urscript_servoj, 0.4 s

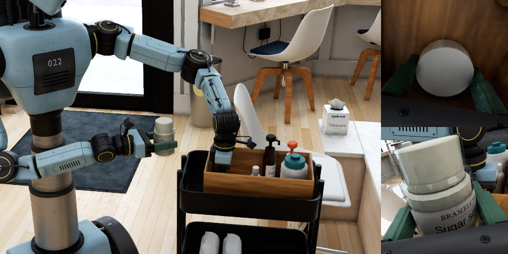R joints 29 3 -60 92 -127 16 -26, 405 225 891, 34 94 0, 94 -34 0, 66. L joints 70 46 -87 71 80 -76 69, 518 354 750, -2 1 -100, 68 -73 -2, 66. Torso joints 225. Camera 1720 -743 1683, -71 57 -42, 62 79 1
servoj([0.5032, 0.0466, -1.0492, 1.6083, -2.2155, 0.2706, -0.4471]) # right
rq_move(103) # right
servoj([1.2205, 0.8035, -1.5162, 1.2430, 1.3963, -1.3248, 1.2111]) # left
rq_move(102) # left
set_torso([0.225])

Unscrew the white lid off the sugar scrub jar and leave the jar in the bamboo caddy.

servoj([0.5028, 0.0469, -1.0488, 1.6097, -2.2164, 0.2710, -0.4469]) # right
rq_move(126) # right
servoj([1.1974, 0.7877, -1.5282, 1.2120, 1.3910, -1.2869, 1.2026]) # left
rq_move(125) # left
